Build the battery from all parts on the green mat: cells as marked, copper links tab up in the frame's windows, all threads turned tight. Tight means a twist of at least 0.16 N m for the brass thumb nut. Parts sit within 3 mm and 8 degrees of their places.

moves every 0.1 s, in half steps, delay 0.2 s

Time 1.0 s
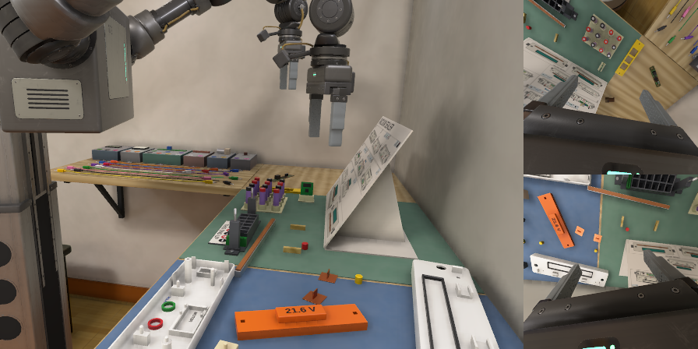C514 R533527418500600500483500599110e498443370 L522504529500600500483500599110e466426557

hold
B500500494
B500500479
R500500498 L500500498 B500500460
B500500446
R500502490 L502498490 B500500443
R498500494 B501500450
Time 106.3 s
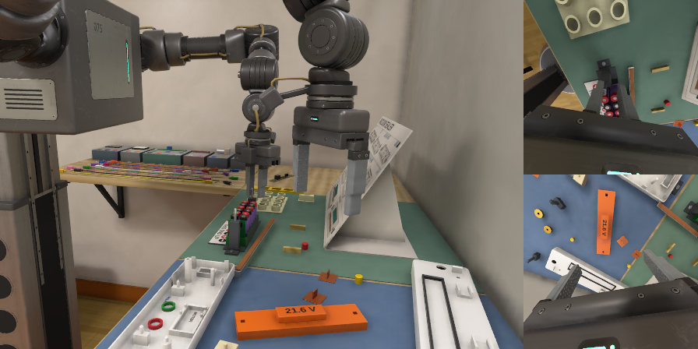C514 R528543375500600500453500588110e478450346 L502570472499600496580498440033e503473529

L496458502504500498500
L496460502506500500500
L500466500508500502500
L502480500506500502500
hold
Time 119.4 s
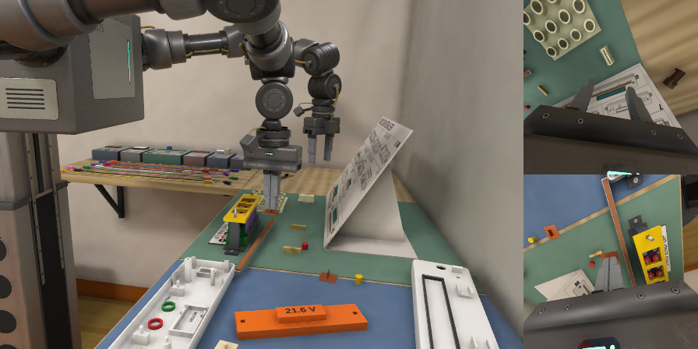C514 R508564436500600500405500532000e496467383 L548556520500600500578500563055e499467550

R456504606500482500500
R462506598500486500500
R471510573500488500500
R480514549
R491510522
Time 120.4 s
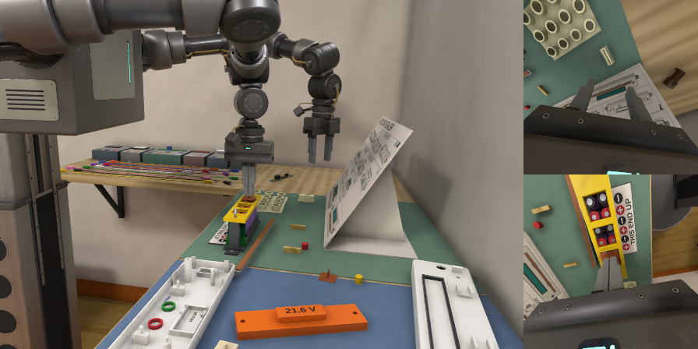C514 R497567463500600500402500518000e497470408 L548556520500600500578500563055e499467551

R500504500500498500500
R500510500
R500512500
R500512500
R500512500
R500510500
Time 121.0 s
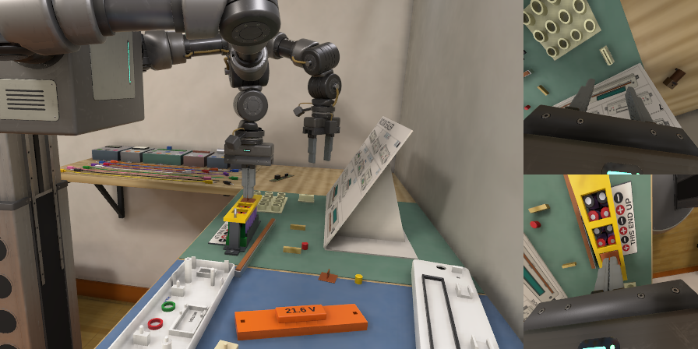C514 R497569463500600500401500517000e497472408 L548556520500600500578500563055e499467551

R500506498
hold
hold
R500502500
hold
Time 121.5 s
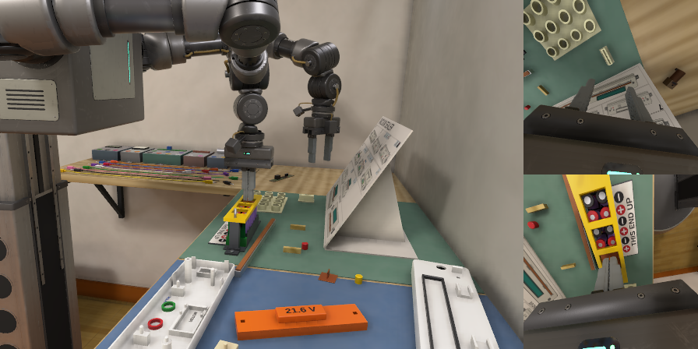C514 R497570463500600500401500517000e497473408 L548556520500600500578500563055e499467551

R500502500500500500513
hold
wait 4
R502494498
R504480494
R517472475500502500500
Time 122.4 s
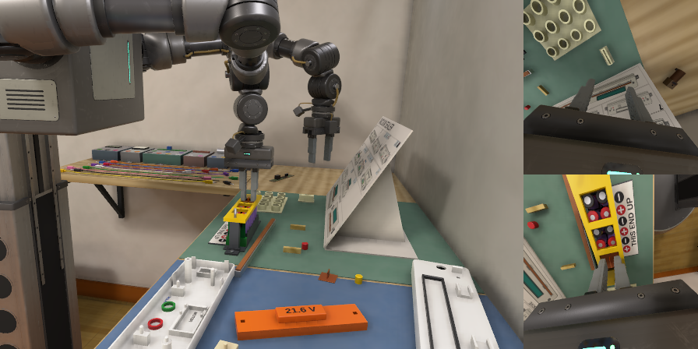C514 R497570463500600500401500517013e497473408 L548556520500600500578500563055e499467551

R534476449500506500500e502474452
R551486422500508500500e503480428
R558494408500508500500e501484422
R562498403500508500500
R564498403500508500500
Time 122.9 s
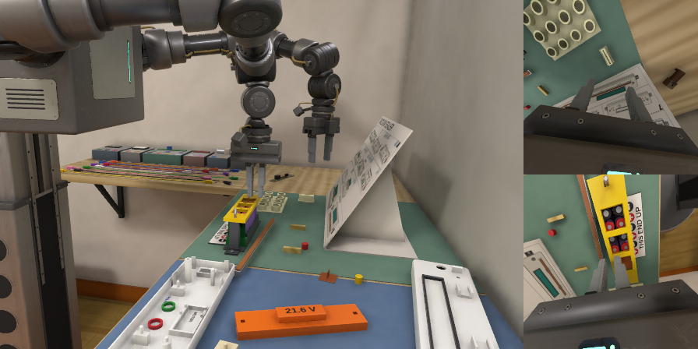C514 R503566455500600500402500520013e497469400 L548556520500600500578500563055e499467551

R564498403500508500500
R566498401500508500500
R564500403500510500500
R564502403500510500500
R562510403498508500500e490502452
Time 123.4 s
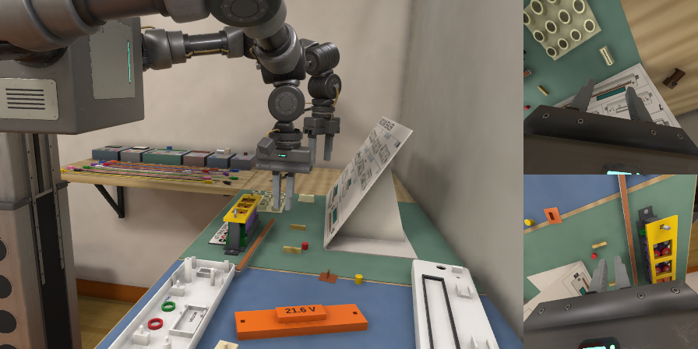C514 R519565430500600500404500527013e496468379 L548556520500600500578500563055e499467551

R562520405498508500500e493510462
R557536418500508498500e497522476
R545556432500506498500 L500500500
R530562455500504498500
R515554475
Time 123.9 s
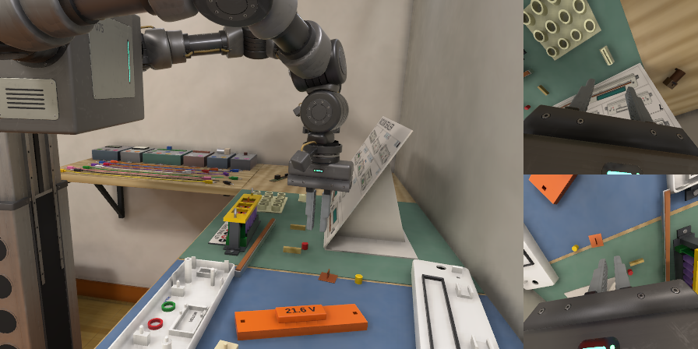C514 R534570408500600500406500534013e495472371 L548556520500600500578500563055e499467551

R506534492
hold
R498504502
hold
hold
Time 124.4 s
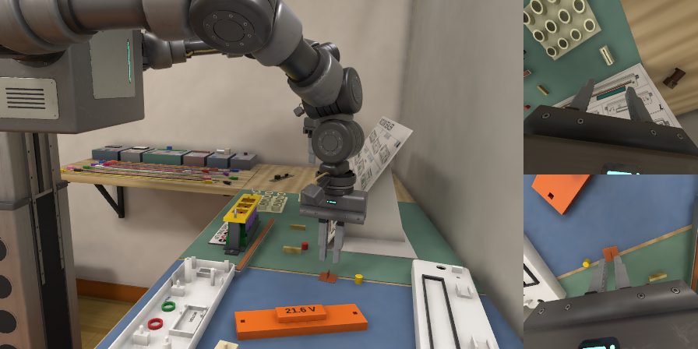C514 R537579404500600500406500535013e495478371 L548556520500600500578500563055e499467550

R500510500
R500520502500502502500
R500530502500504502500
R502532502
R500526500
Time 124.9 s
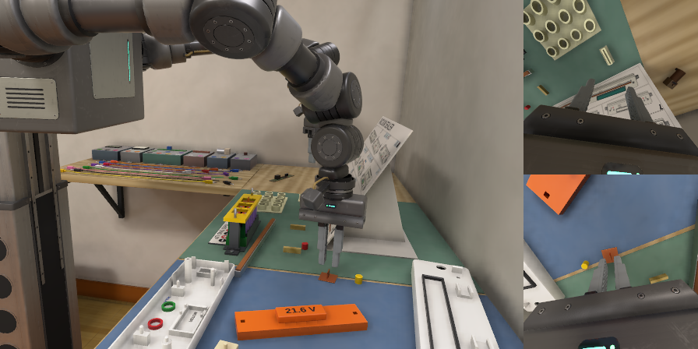C514 R537582404500600500407500536013e495480372 L548556520500600500578500563055e499467550

R500514500500502500487
R500506500
hold
R500502500
hold
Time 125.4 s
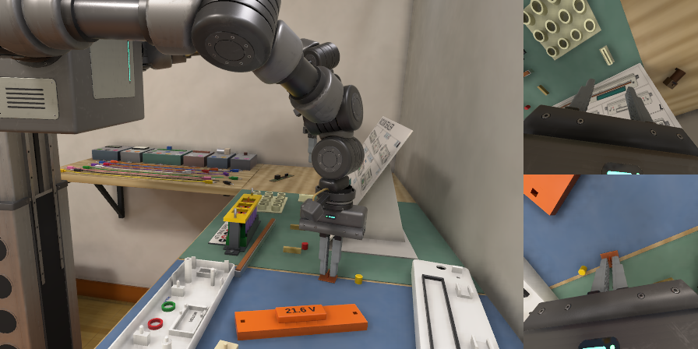C514 R537586404499600500407499537001e496483373 L548556520500600500578500563055e499467550

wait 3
R500482500
R498460502
R490426512500498498500
R477408525500496500500e494430490
R460408548500494500500
